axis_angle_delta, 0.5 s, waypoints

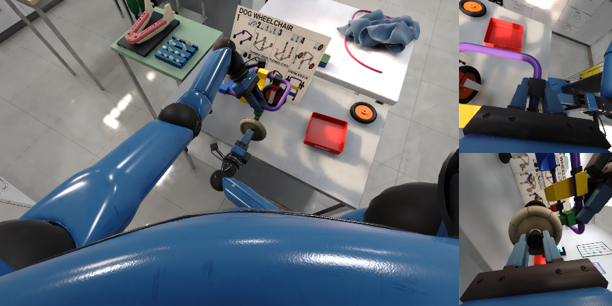R 483 -120 96, 82 -56 -14, 5 -17 98, 31. L 549 -162 198, -49 -54 -69, -82 56 14, 30. Base. Camera 91 -6 821, 41 -4 -91, -9 -100 0

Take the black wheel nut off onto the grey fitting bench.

right position: -1.6 0.2 0.0; rotation: 0.95 0.24 -0.19 4.1; gripper: 0.0
left position: 0.0 0.0 0.1; rotation: 0.65 -0.75 0.11 0.4; gripper: 0.0
base: 0.0 0.0 0.0
